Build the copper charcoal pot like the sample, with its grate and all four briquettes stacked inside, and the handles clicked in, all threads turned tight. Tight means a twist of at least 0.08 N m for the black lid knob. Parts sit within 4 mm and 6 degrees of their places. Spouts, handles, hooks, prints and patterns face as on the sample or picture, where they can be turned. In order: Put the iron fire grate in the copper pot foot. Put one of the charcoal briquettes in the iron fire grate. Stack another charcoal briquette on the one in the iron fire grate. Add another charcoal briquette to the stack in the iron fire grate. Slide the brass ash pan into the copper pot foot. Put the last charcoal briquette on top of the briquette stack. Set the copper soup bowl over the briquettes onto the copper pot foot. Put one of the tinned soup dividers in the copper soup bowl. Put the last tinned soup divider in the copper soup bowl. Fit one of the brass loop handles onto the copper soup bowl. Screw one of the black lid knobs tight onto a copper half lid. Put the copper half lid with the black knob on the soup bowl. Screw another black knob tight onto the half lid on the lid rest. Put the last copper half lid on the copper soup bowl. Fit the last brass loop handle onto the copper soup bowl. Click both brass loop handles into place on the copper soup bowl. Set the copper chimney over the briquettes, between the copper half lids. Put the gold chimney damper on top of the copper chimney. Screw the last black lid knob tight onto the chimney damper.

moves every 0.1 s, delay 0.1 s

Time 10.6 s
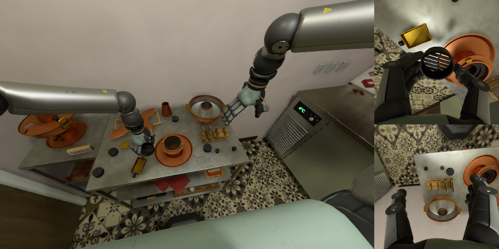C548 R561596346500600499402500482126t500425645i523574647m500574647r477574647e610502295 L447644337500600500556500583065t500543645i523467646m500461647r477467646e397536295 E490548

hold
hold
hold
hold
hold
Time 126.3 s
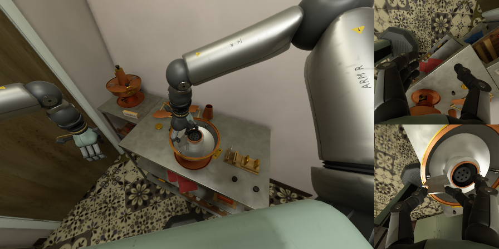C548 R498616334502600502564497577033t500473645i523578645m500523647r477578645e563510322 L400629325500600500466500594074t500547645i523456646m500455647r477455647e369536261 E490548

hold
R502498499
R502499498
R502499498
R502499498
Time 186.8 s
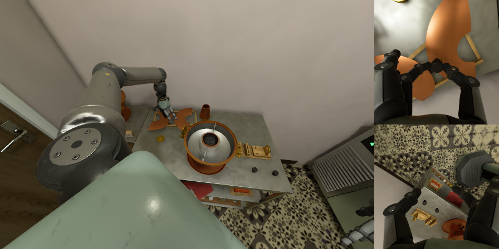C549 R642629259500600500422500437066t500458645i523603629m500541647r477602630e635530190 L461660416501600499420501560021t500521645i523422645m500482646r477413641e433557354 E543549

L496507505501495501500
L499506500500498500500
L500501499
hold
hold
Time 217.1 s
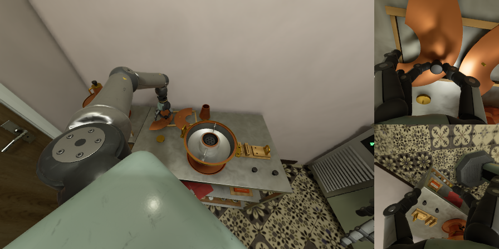C548 R642629259500600500422500437066t500458645i523603629m500541647r477602630e635530191 L461670420500600499599500510020t500520644i523423645m500482645r477421645e442562357 E543549

L499504499500505500500
L499503499500505500500
L498503499500505500500
L498504499500505500500
L498504499500505501500
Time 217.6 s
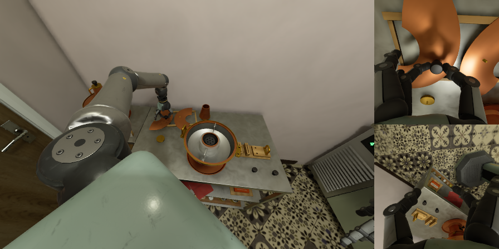C548 R642629259500600500422500437066t500458645i523603629m500541647r477602630e635530191 L461670420500600499600500502020t500520644i523423645m500482645r477421645e442561357 E543549

L499504499500505501500
L499504499500505500500
L499500500500499500500
hold
hold
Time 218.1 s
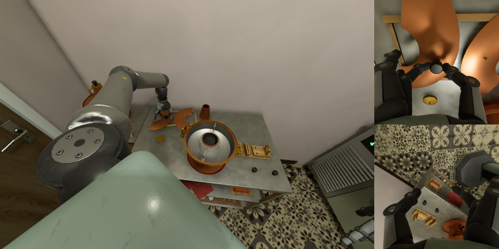C548 R642629259500600500422500437066t500458645i523603629m500541647r477602630e635530191 L460670420499600499600501499020t500520644i523423645m500482645r477421645e442561357 E543549

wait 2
L500500499t500485494m500523490
L500499499t500496499m500507498
L500498499t500501500m500500501
Lm500499500
L500497499t500501500
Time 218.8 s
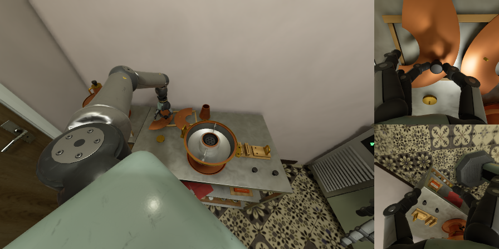C549 R642629259500600500422500437066t500458645i523603629m500541647r477602630e635530190 L461670420499600499600501499023t500521644i523423645m500480646r477421645e442561357 E543549

L500497499500501500500m500500499
L500498499500508500500t500503500i500498499m500497500r500498499
L501498498500515500500t500507500i500490495m500493500r500490495
L501498498500518500500t500507500i500483491r500486492
L500498499500517499500r500486492
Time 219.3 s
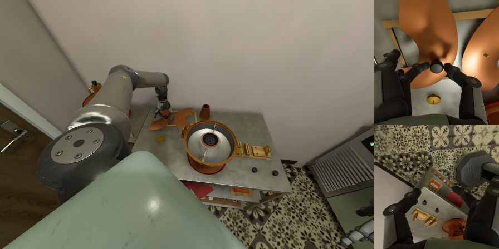C549 R642629259500600500422500437066t500458645i523603629m500541647r477602630e635530190 L461669420499600499599501484032t500525644i523418643m500476646r477416642e442560357 E543549

L500499499500510499500i500487491r500487491
L500499498500503500500i500490492r500489492
L500499498
Li500495496r500496496
Lr500498498
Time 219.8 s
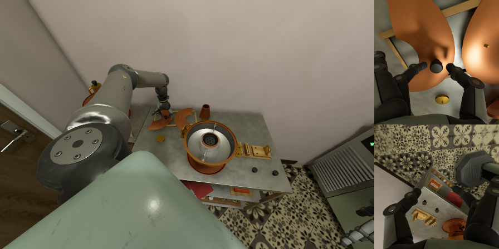C549 R642629259500600500422500437066t500458645i523603629m500541647r477602630e635530190 L461669420500600499596500471039t500529644i523400631m500472646r477399631e442559357 E543549

hold
hold
hold
hold
L499505497501500500500
L499510497
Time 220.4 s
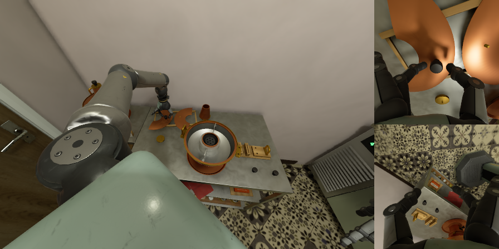C549 R642629259500600500422500437066t500458645i523603629m500541647r477602630e635530190 L461670419500600499596500472039t500529644i523398629m500472646r477398629e442560357 E543549

L499508497501500500500
hold
Lm500500501
hold
L499499499t500499501
Lt500496500m500504500
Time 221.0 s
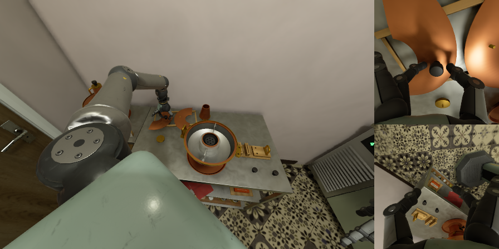C549 R642629259500600500422500437066t500458645i523603629m500541647r477602630e635530190 L460672419499600500596501472039t500529645i523398629m500473647r477398629e441561357 E543549

Lt500492500m500507500
Lt500490500m500510500
Lt500488500m500512500
Lt500494500m500507499
Lt500494498i500502501m500512496r500502502
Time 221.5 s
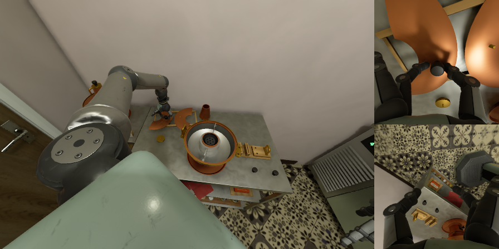C548 R642629259500600500422500437066t500458645i523603629m500541647r477602630e635530191 L460672420499600500596501472025t500521646i523398629m500478648r477398629e441561357 E543549

Lt500488494i500505504m500522490r500506505
Lt500483492i500506505m500526487
Li500506505m500523489r500506505
Lt500483493i500506505m500524489r500506505
Li500507505r500507505
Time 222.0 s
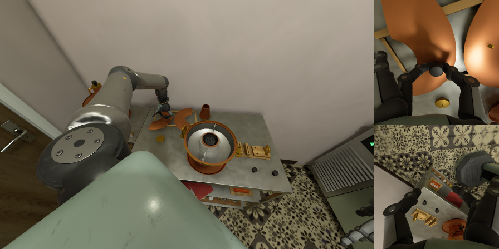C549 R642629259500600500422500437066t500458645i523603629m500541647r477602630e635530190 L461672419500600500596500472016t500519644i523404635m500485645r477404634e441561357 E543549

Li500507504m500523490r500507505
L499498499i500507504
L500489498i500507504r500505503
L503477496i500507504
L513467488i500507504r500504502
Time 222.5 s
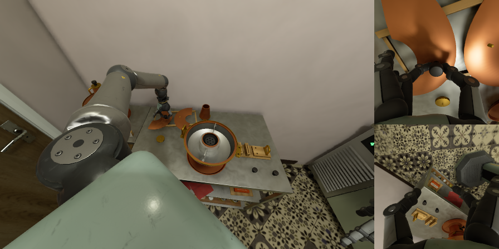C549 R642629259500600500422500437066t500458645i523603629m500541647r477602630e635530190 L461670419500600500596500472016t500518644i523414641m500485645r477412641e441560356 E543549

L522461479i500506503r500504502
L527460474500501500500
L529461473i500503501r500504502
L530462472
L530463473
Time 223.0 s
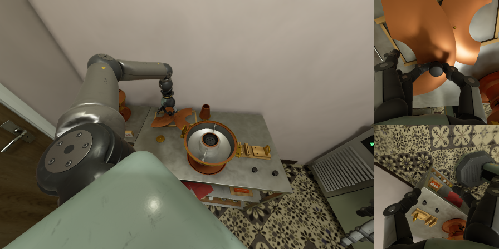C549 R642629259500600500422500437066t500458645i523603629m500541647r477602630e635530190 L473650408500600501596500470016t500518644i523422645m500485645r477418643e431550354 E543549

L529463473500501500500r500503501
L529462472
L529462472499501500500e507483501
L529462472499501500500r500502501e513477502
L529462473e516475502
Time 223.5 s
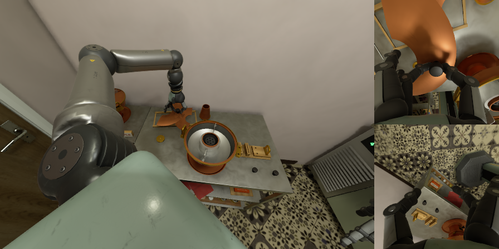C549 R642629259500600500422500437066t500458645i523603629m500541647r477602630e635530190 L490629392500600501595500469016t500518644i523422645m500485645r477421645e431540353 E543549

L529464472499501500500e516475501
L533473469e521477502
L536484466500501500500e526479503
L538492463500501501500e530483504
L538496462e532487504
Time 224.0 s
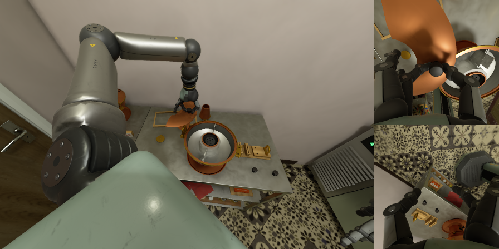C549 R642629259500600500422500437066t500458645i523603629m500541647r477602630e635530190 L506618378500600501595501468016t500518644i523422645m500485645r477423645e438531353 E543549

L539498463500502500500e534491504
L538498463e537492503
L538499463499501500500
L537500464499501500500
L538501463
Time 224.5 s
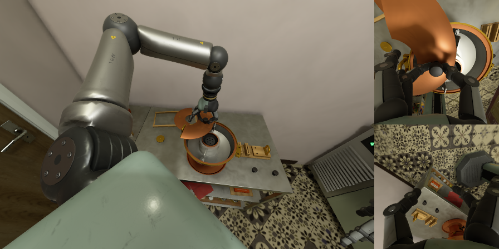C549 R642629259500600500422500437066t500458645i523603629m500541647r477602630e635530190 L527618359499600500594501466016t500518644i523422645m500485645r477423645e455526356 E543549

L537503463500501500500
L536504464500502500500e544498495
L534504467e544498492
L530502471
L524502475
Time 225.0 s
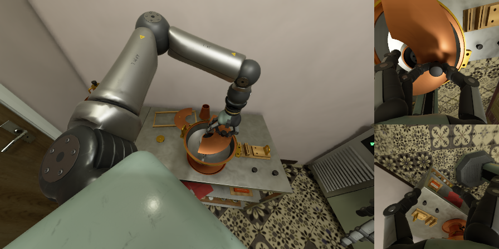C549 R642629259500600500422500437066t500458645i523603629m500541647r477602630e634530190 L549621340499600501593501463016t500518644i523422645m500485645r477423645e481525353 E543549

L518503482500501500500
L512502488
L505501493
hold
hold
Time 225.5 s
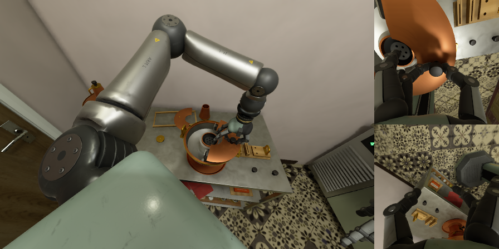C549 R642629259500600500422500437066t500458645i523603629m500541647r477602630e634530190 L555623334499600500593501463016t500518644i523422645m500485645r477423645e489526352 E543549

hold
hold
hold
L498498501
hold
L498498501
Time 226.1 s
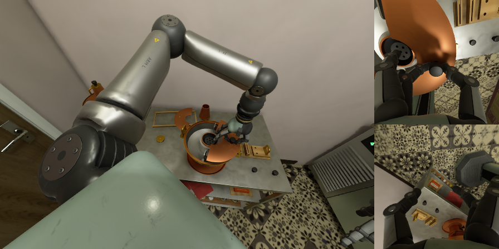C549 R642629259500600500422500437066t500458645i523603629m500541647r477602630e634530190 L555623334499600500593501463016t500518644i523422645m500485645r477423645e488526352 E543549

hold
hold
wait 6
L497500500
L496501502500499500500
L495502503500499499500
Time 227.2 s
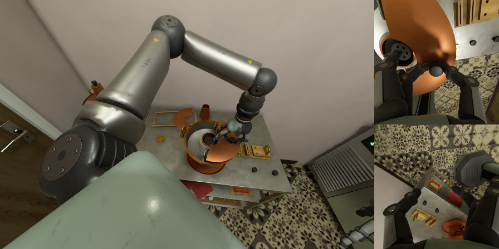C549 R642629259500600500422500437066t500458645i523603629m500541647r477602630e634530190 L555623334499600500593501463016t500518644i523422645m500485645r477423645e488526352 E543549

L495502503
L495502503500499499500
L496502502
L497503500
L498504499
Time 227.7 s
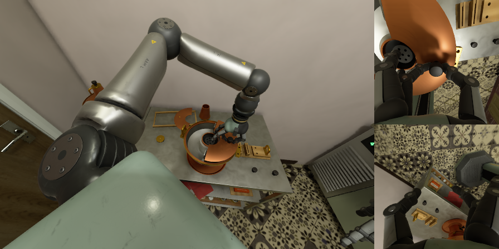C549 R642629259500600500422500437066t500458645i523603629m500541647r477602630e634530190 L553625336501600500593499464016t500518644i523422645m500485645r477423645e485528353 E543549

L498504499
L498504500
L498504500
L498504500
L498503500
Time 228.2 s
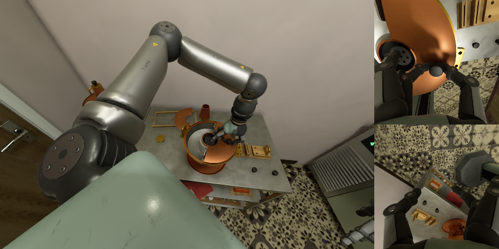C549 R642629259500600500422500437066t500458645i523603629m500541647r477602630e634530190 L553629336501600500593499464016t500518644i523422645m500485645r477423645e486530354 E543549

L498503500
L498504500
L498504499
L498503499
L499503500
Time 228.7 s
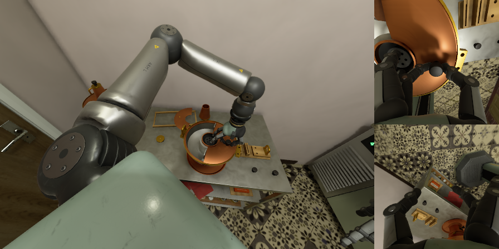C549 R642629259500600500422500437066t500458645i523603629m500541647r477602630e634530190 L553631336501600500593499464016t500518644i523422645m500485645r477423645e486531354 E543549

L499503500
L499498499
hold
L499498500
hold
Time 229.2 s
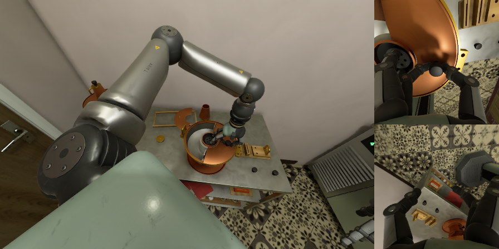C549 R642629259500600500422500437066t500458645i523603629m500541647r477602630e634530190 L553632336501600500593499464016t500518644i523422645m500485645r477423645e486532354 E543549

hold
hold
R505499493500498500500 Lt500485495m500521491
R512499487500496500500 L499500500t500493498m500510497
R517500482500495500500 Lt500501500m500501500
R518500481500495499500 Lm500499500
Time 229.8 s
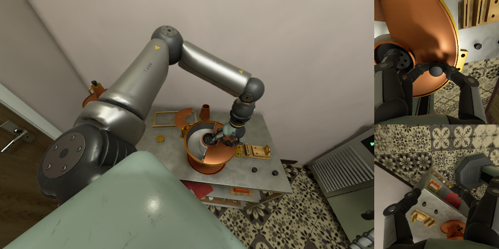C549 R646629256500600500425500434066t500458645i523603629m500541647r477602630e635530188 L553632336501600500593499464016t500518644i523422645m500484645r477423645e486532354 E543549

R515500485500495499500 L499500499
R510500489500496500500 Lt500500499m500499500
R504499494 Lt500502499m500498500
Lt500506500i500495498m500493501r500495498
Lt500512501i500487493m500486502r500486492
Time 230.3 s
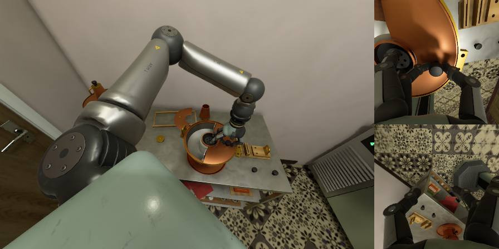C548 R652629250500600500429500429066t500458645i523603629m500541647r477602630e634532183 L553632336500600500593500464021t500521644i523422645m500483645r477423645e486532354 E543549

L498498500t500510501i500486492m500484502r500481489
L498489500t500507501i500487492m500484502r500483489
L499479500i500488491m500492501r500488491
L504471498500495500500i500490493m500501500r500494495
R499499500 L511471495499488500500i500492494e508480491
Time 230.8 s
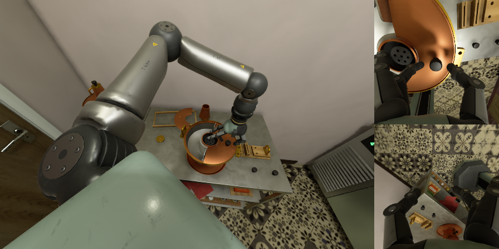C549 R652629250500600500429500429066t500458645i523603629m500541647r477602630e634532182 L554624336501600500594500467047t500531645i523402633m500466647r477402633e486528353 E543549

L523480491500477500500e523483486
L533494488500469500500m500502500r500497497e533497486
L537506486500465500500e539510486
L537513487500464500500r500498498
L536518487500463500500r500496496e540517483
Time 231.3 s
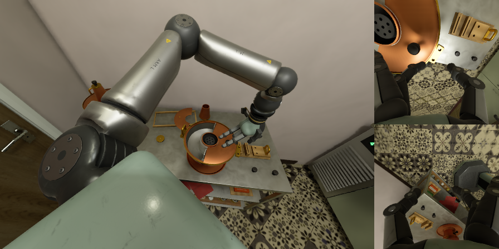C548 R652629250500600500429500429066t500458645i523603629m500541647r477602630e634532183 L571622330500600500598500521044t500531645i523398629m500470647r477401632e502527347 E543549

L535523487499464500500r500496496e539515480
L532529488500467500500
L529533489500471500500
L525539490500474499500
L523543492500477499500
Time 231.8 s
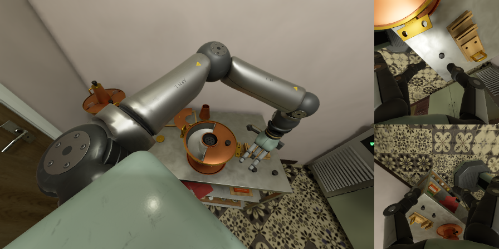C548 R652630250500600500429500429066t500458645i523603629m500541647r477602630e634532183 L587637325499600499572501569044t500531645i523398629m500470647r477400632e518537339 E543549

L520544493501479499500
L518542493501480499500
L513536494500486499500
L507532496500492500500
L502525499
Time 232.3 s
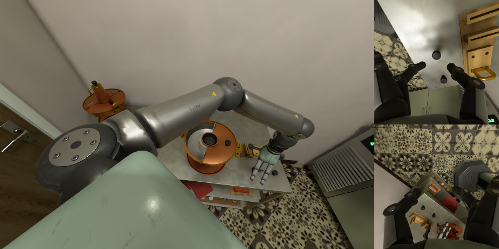C548 R652630250500600500429500429066t500458645i523603629m500541647r477602630e634532183 L597659321500600500545501589044t500531645i523398630m500470647r477401632e529556329 E543549

L499517500501499499500
L498508500
L498502500
hold
hold
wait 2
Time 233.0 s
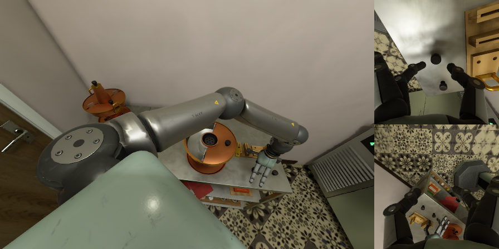C548 R652630250500600500429500429066t500458645i523603629m500541647r477602630e634532183 L598666321500600500543500590044t500531645i523398630m500470647r477401632e531562326 E543549

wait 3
L498509499
L498518499499500500500
L497520498
L497516498
L498509499
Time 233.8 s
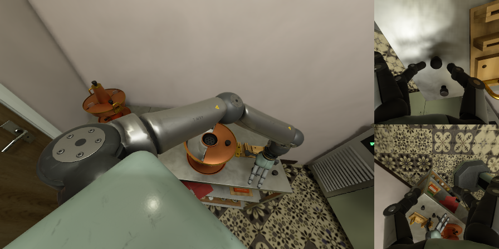C548 R652630250500600500429500429066t500458645i523603629m500541647r477602630e634532183 L598672321500600499543501590044t500531645i523398630m500470647r477401632e532566324 E543549

hold
hold
hold
Lt500497500m500504500r500497497
Lt500493500m500507500
Lt500490500m500510500
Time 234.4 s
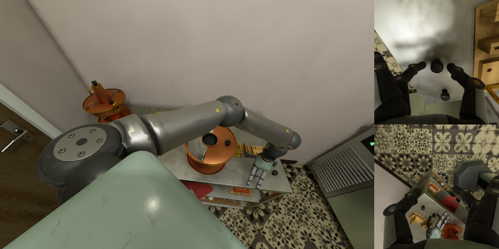C548 R652630250500600500429500429066t500458645i523603629m500541647r477602630e634532183 L598675321500600499543501590041t500530645i523398630m500471647r477401632e532568323 E543549

Lt500488500m500511500
Lt500497500m500502500
Lt500495499i500501501m500508498r500497498
Lt500491497i500504503m500516494r500500499
Lt500486494i500507506m500523490r500504503
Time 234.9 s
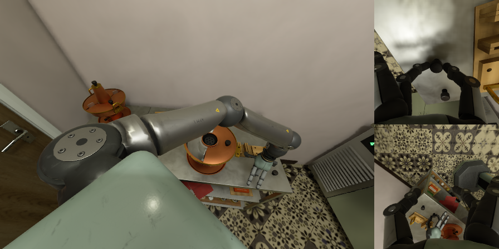C548 R652630250500600500429500429066t500458645i523603629m500541647r477602630e634532183 L598675321500600499543501590024t500522645i523398630m500480646r477400632e532568323 E543549

Li500507505m500521491r500506505
Lt500485494i500506505m500521491r500506505
Li500506505r500507505
Lt500486495i500507504r500506504
Li500505504r500506504
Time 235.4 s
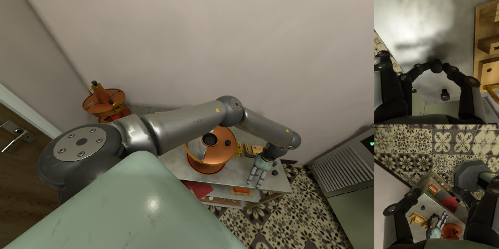C548 R652630250500600500429500429066t500458645i523603629m500541647r477602630e634532183 L598675321500600499543501590021t500521644i523407637m500482646r477408638e532568323 E543549

L498492500i500505503r500506504
L498481500i500506503r500506503
L495467504500499500500i500504502r500503502
L489456508500497500500i500504502r500502501
L484451514500494500500i500504502r500503501
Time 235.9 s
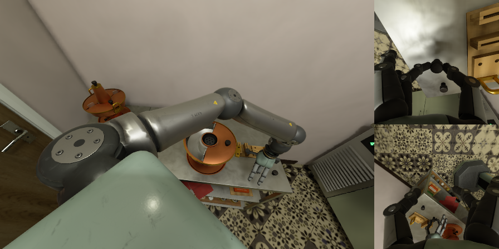C548 R652630250500600500429500429066t500458645i523603629m500541647r477602630e634532183 L597665322500600500542500591021t500521644i523416642m500482646r477415642e530563327 E543549

L478453519499492500500r500501501
L475454522499491500500i500504502r500502501e475468525
L473455524500490500500e475465521
L473456525500490501500i500502501r500498499e474463517
L472457525499490501500r500499499e475464513
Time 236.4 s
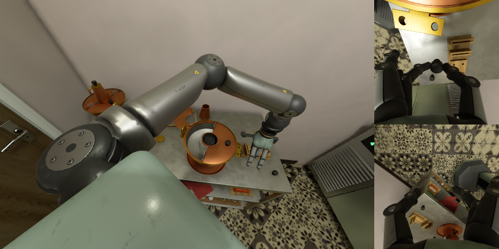C548 R652629250500600500429500429066t500458645i523603629m500541647r477602630e634532183 L584637334501600500525500597021t500521644i523421645m500482646r477418644e513541343 E543549

L471461527499489501500e472471513
L468466530500488500500i500501500r500499499e469471512
L463475534500486500500m500521492r500501500e466478513
L461483536499485501500i500501500r500503501e465489514
L459489538499485501500e464496514
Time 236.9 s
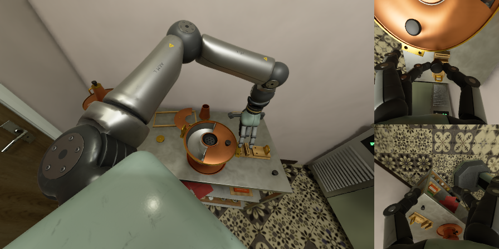C548 R652629250500600500429500429066t500458645i523603629m500541647r477602630e634532183 L568622349501600500504500600021t500521644i523422645m500482646r477417643e498528349 E543549

L459491538500485500500r500504502
L459492538500485500500
L458493538500485501500
L458497538500484501500
L458501538500484500500
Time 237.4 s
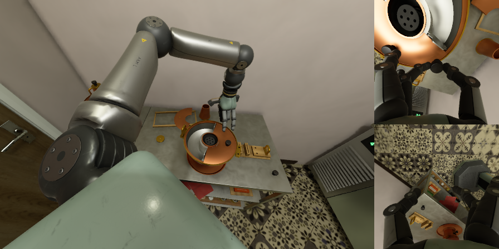C549 R652629250500600500429500429066t500458645i523603629m500541647r477602630e634532183 L546618369500600499476501597021t500521644i523423645m500482646r477422645e477527355 E543549

L459506538500485500500e473506505
L460512538501485500500e478508504
L460515537501485501500e480510503
L460516536500485501500e483512503
L460515536500485500500e485513503
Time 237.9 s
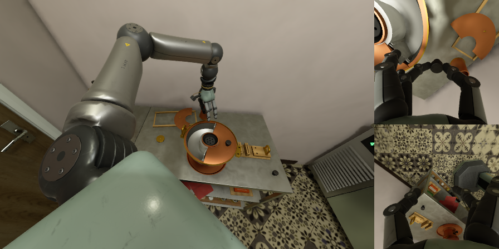C549 R652629250500600500429500429066t500458645i523603629m500541647r477602630e634532182 L522624391500600499446501584021t500521644i523423645m500482646r477422645e459533358 E543549

L460516536501485500500e487512502
L461519535501486500500e490515502
L464524533501487500500e494520503
L466530530500487501500
L469535528501488500500
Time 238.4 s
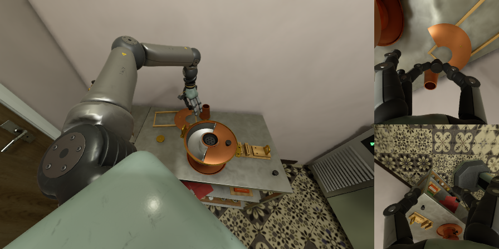C549 R652629250500600500429500429066t500458645i523603629m500541647r477602630e635532182 L502637410501600499426501567021t500521644i523423645m500482646r477422645e454541359 E543549

L470538526501489500500
L471537525501490500500
L474533523501491500500
L477529520501492500500
L483524514501494500500
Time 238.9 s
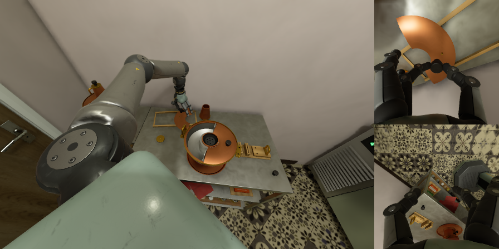C549 R652629250500600500429500429066t500458645i523603629m500541647r477602630e635532182 L489655422501600499416502554021t500521644i523423645m500482646r477422645e458552360 E543549

L491519507501496500500
L496512501
L499505499
hold
hold
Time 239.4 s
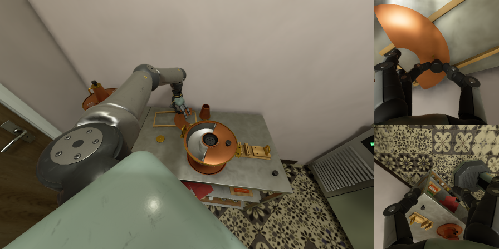C549 R652629250500600500429500429066t500458645i523603629m500541647r477602630e634532182 L486663426501600499413501549021t500521644i523423645m500482646r477422645e463560360 E543549

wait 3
L500498497
hold
hold
L499499498
hold
hold
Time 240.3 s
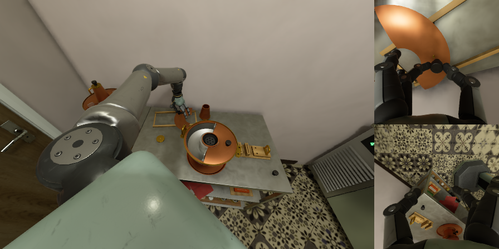C549 R652629250500600500429500429066t500458645i523603629m500541647r477602630e634532182 L486663425501600500413501549021t500521644i523423645m500482646r477422645e462560360 E543549

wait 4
L500499498
L500501497
L501502496
L501503496
L502503495499500499500
L502504495
L501504496
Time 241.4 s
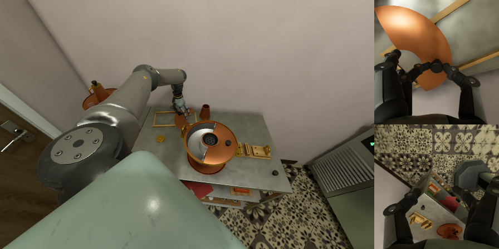C549 R652629250500600500429500429066t500458645i523603629m500541647r477602630e634532182 L487664424502600499413502549021t500521644i523423645m500482646r477422645e462561360 E543549

L500504497
L500503498
L500503499
L500504499
L499504498
